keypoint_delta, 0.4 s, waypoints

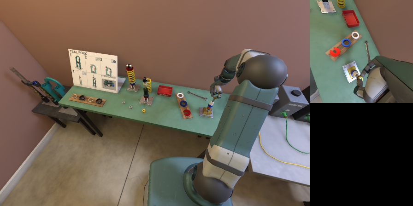R 391 624 502, 11 80 -59, -14 60 79, 3, tips 18 33 106, 18 59 107, 6 45 62. Base. Camera 798, 0 80 60, 100 0 0

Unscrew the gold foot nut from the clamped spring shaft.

R450500464614503588594497564t500508496i501493497m500500500 B500500500
